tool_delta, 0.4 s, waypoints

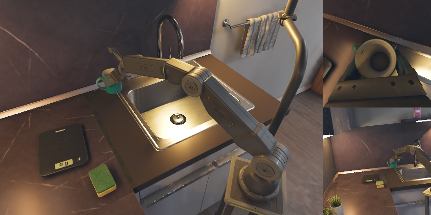R -224 607 877, -66 67 35, 48 0 88, 78. Camera 899, 0 67 74, 100 0 0

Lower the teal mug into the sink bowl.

R437559442478501519490
